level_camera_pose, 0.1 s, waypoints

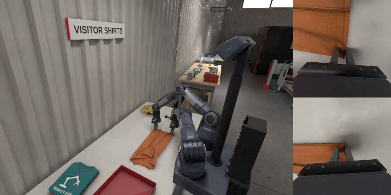R 124 874 1294, 2 99 -16, 44 13 89, 18. L 269 873 1227, -14 99 -9, 44 14 89, 21. Base. Camera 889, 2 39 92, 100 -4 0
R531718574502599484544513589018 L567718557486599491544514589021 B500500500

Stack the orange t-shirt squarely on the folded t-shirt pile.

R531719572502599484544513589011 L567719556486599491544514589011
